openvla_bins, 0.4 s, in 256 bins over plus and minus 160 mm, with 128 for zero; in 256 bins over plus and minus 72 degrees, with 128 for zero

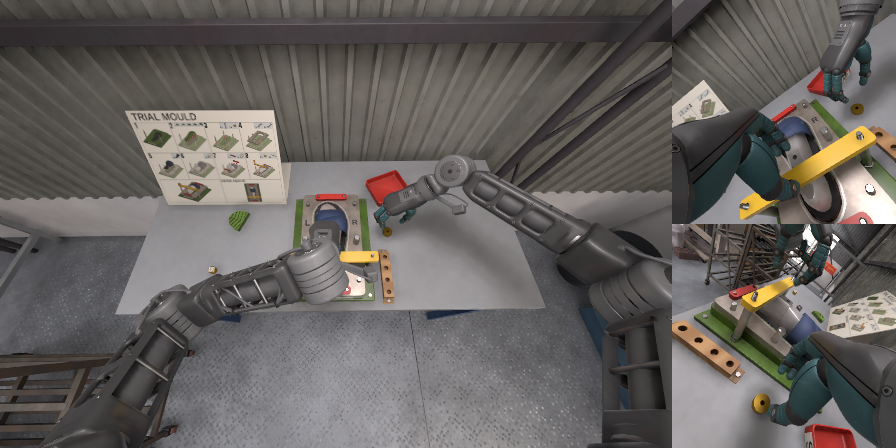R 170 -7 670, 1 46 89, -99 9 -4, 44, tips 15 17 124, 24 76 125, 7 77 126, -10 40 66. L -13 64 548, 0 46 89, 2 89 -46, 43, tips 15 -18 124, 24 -75 126, 7 -76 125, -10 -40 66. Base. Head 0 63. Camera 674, 0 -45 -89

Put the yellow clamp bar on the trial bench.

128 128 128 128 128 128 118 128 128 128 128 128 128 128 128 128 128 128 128 128 129 131 128 128 128 113 128 128 128 128 128 128 128 128 128 128 128 128 128 128 128 128 128
